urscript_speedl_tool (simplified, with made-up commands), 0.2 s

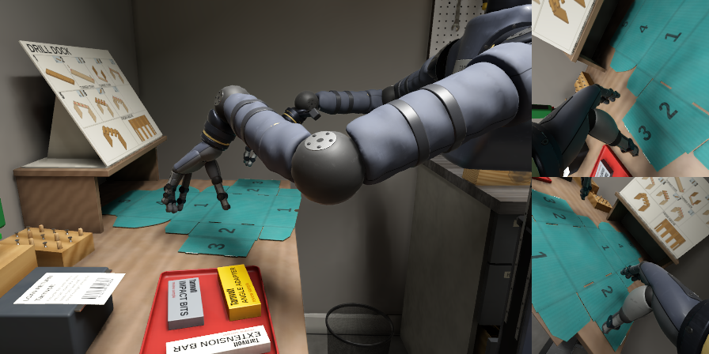R 4 275 1139, -15 99 -5, -92 -16 -35, 96, tips 15 -12 123, 21 106 124, 4 106 125, -13 107 122, -28 104 102. L -136 274 763, 8 97 -22, 92 -16 -36, 96, tips 15 12 123, 21 -106 124, 4 -106 125, -13 -107 122, -28 -104 102. Base. Camera 339, 0 27 96, 100 0 0

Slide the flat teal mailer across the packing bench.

right: speedl(in_tool([0.001, -0.018, 0.112, 0.00, 0.00, 0.02]), a=5)
right: rq_move(0)
right: set_thumb([0.000, 0.000, 0.000])
right: set_index([0.000, 0.000, 0.000])
right: set_middle([0.000, 0.000, 0.000])
right: set_ring([0.000, 0.000, 0.000])
right: set_little([0.000, 0.000, 0.000])
left: speedl(in_tool([0.017, -0.017, 0.109, 0.00, 0.00, 0.00]), a=5)
left: rq_move(0)
left: set_thumb([0.000, 0.000, 0.000])
left: set_index([0.000, 0.000, 0.000])
left: set_middle([0.000, 0.000, 0.000])
left: set_ring([0.000, 0.000, 0.000])
left: set_little([0.000, 0.000, 0.000])
set_base([0.000, 0.000, 0.00])
